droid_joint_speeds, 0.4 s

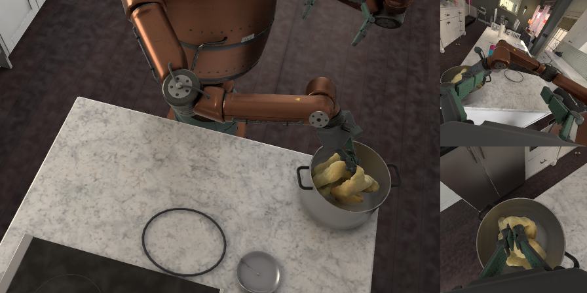R joints 82 12 -55 65 -126 66 29, 674 230 176, 52 39 -76, 60 -80 0, 2. L joints 26 60 33 137 -81 81 20, 379 201 433, 64 -68 -36, -68 -72 15, 138. Torso joints 518. Camera 1131 -367 1317, -47 19 -86, 28 96 6

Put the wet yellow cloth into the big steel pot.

[-0.14, -0.06, -0.11, -0.07, -0.09, -0.16, 0.00, 0.97, 0.00, 0.00, 0.00, 0.00, 0.00, 0.00, 0.00, 0.00, 0.000]
